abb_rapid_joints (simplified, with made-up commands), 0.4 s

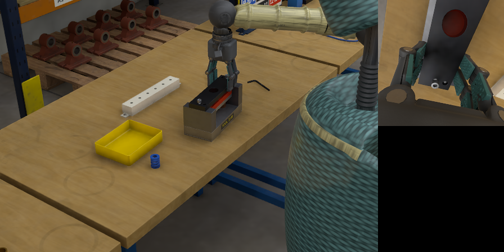R joints 94 50 96 105 95 98 -54, 730 -222 123, 0 0 -100, 94 34 0, 58. Torso joints 559. Base. Camera -605 1041 1051, 66 -55 -51, -65 -76 -3
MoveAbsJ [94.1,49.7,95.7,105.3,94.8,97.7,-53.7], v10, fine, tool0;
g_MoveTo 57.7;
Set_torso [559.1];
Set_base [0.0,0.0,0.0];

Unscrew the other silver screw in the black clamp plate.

MoveAbsJ [95.2,49.1,95.5,105.2,94.6,99.1,-53.3], v30, fine, tool0;
g_MoveTo 47.8;
